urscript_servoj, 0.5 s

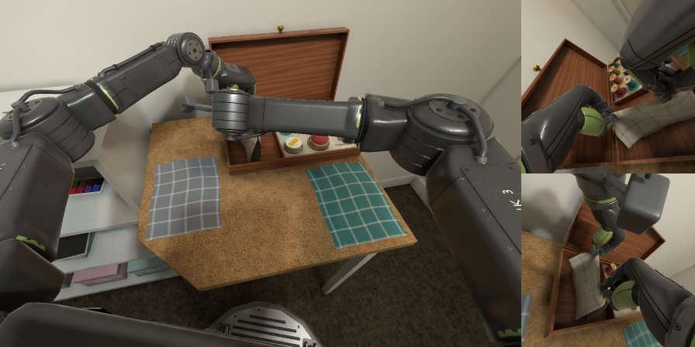R joints 90 -2 -95 84 -141 90 -84, 547 102 119, 24 -3 -97, 96 -13 24, 0, tips 16 43 122, 22 51 126, 3 47 125, -13 47 121, -27 49 109. L joints 82 34 -76 65 96 -52 -35, 658 145 116, 20 -4 -98, -52 84 -14, 0, tips 19 -44 122, 20 -57 126, 6 -48 126, -13 -47 122, -28 -49 110. Torso joints 333. Base. Head 9 52. Camera 98 13 514, 61 9 -79, 15 -99 0
servoj([1.5682, -0.0434, -1.6506, 1.4636, -2.4558, 1.5701, -1.4631]) # right
rq_move(255) # right
set_thumb([0.016, 0.043, 0.122]) # right
set_index([0.022, 0.051, 0.126]) # right
set_middle([0.003, 0.047, 0.125]) # right
set_ring([-0.013, 0.047, 0.121]) # right
set_little([-0.027, 0.049, 0.109]) # right
servoj([1.4251, 0.5868, -1.3351, 1.1404, 1.6823, -0.9081, -0.6108]) # left
rq_move(255) # left
set_thumb([0.019, -0.044, 0.122]) # left
set_index([0.020, -0.057, 0.126]) # left
set_middle([0.006, -0.048, 0.126]) # left
set_ring([-0.013, -0.047, 0.122]) # left
set_little([-0.028, -0.049, 0.110]) # left
set_torso([0.333])
set_base([0.000, 0.000, 0.0000])
set_head([0.1512, 0.9015])

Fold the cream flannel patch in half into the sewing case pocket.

servoj([1.5841, -0.1596, -1.6284, 1.3722, -2.4356, 1.6038, -1.4653]) # right
set_thumb([0.019, 0.069, 0.109]) # right
set_index([0.019, 0.032, 0.116]) # right
set_middle([0.005, 0.037, 0.120]) # right
set_little([-0.027, 0.050, 0.109]) # right
servoj([1.4230, 0.6832, -1.2970, 1.1969, 1.7126, -0.9567, -0.6498]) # left
set_thumb([0.018, -0.064, 0.112]) # left
set_index([0.020, -0.040, 0.119]) # left
set_middle([0.005, -0.039, 0.121]) # left
set_ring([-0.013, -0.048, 0.122]) # left
set_little([-0.027, -0.050, 0.109]) # left
set_base([0.000, 0.000, -0.0005])
